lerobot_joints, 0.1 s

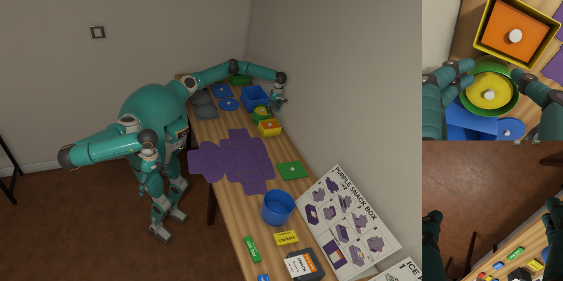R joints 108 109 -68 120 120 -105 -50, 300 -377 303, 0 0 -100, 0 100 0, 126, tips 0 -75 146, 12 74 147, -12 74 147. L joints 67 89 -54 71 96 -92 67, 457 566 139, 0 0 -100, -38 -93 0, 46, tips 0 32 145, 12 -31 147, -12 -31 147. Torso joints 478. Base. Camera 840 -900 1241, -35 63 -69, 85 53 5
{"right_j1.pos": 107.6, "right_j2.pos": 108.7, "right_j3.pos": -68.5, "right_j4.pos": 119.7, "right_j5.pos": 120.2, "right_j6.pos": -105.4, "right_j7.pos": -50.2, "right_grip.pos": 100, "right_thumb_x.pos": 0.0, "right_thumb_y.pos": -74.9, "right_thumb_z.pos": 145.6, "right_index_x.pos": 11.5, "right_index_y.pos": 73.7, "right_index_z.pos": 146.7, "right_middle_x.pos": -11.5, "right_middle_y.pos": 73.7, "right_middle_z.pos": 146.7, "left_j1.pos": 67.3, "left_j2.pos": 88.6, "left_j3.pos": -54.2, "left_j4.pos": 70.6, "left_j5.pos": 96.2, "left_j6.pos": -92.3, "left_j7.pos": 67.0, "left_grip.pos": 36, "left_thumb_x.pos": 0.0, "left_thumb_y.pos": 31.9, "left_thumb_z.pos": 145.4, "left_index_x.pos": 11.5, "left_index_y.pos": -30.7, "left_index_z.pos": 146.7, "left_middle_x.pos": -11.5, "left_middle_y.pos": -31.3, "left_middle_z.pos": 147.1, "t1.pos": 477.9, "forward.pos": 0.0, "left.pos": 0.0, "turn_left.pos": 0.0}

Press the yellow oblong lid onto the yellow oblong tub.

{"right_j1.pos": 107.6, "right_j2.pos": 108.7, "right_j3.pos": -68.5, "right_j4.pos": 119.7, "right_j5.pos": 120.2, "right_j6.pos": -105.4, "right_j7.pos": -50.2, "right_grip.pos": 100, "right_thumb_x.pos": 0.0, "right_thumb_y.pos": -74.9, "right_thumb_z.pos": 145.6, "right_index_x.pos": 11.5, "right_index_y.pos": 73.6, "right_index_z.pos": 146.8, "right_middle_x.pos": -11.5, "right_middle_y.pos": 73.6, "right_middle_z.pos": 146.8, "left_j1.pos": 68.8, "left_j2.pos": 89.6, "left_j3.pos": -56.5, "left_j4.pos": 70.6, "left_j5.pos": 97.2, "left_j6.pos": -91.5, "left_j7.pos": 67.7, "left_grip.pos": 36, "left_thumb_x.pos": 0.0, "left_thumb_y.pos": 32.3, "left_thumb_z.pos": 145.3, "left_index_x.pos": 11.5, "left_index_y.pos": -30.5, "left_index_z.pos": 146.6, "left_middle_x.pos": -11.5, "left_middle_y.pos": -31.5, "left_middle_z.pos": 147.0, "t1.pos": 477.8, "forward.pos": 0.0, "left.pos": -0.3, "turn_left.pos": 0.0}
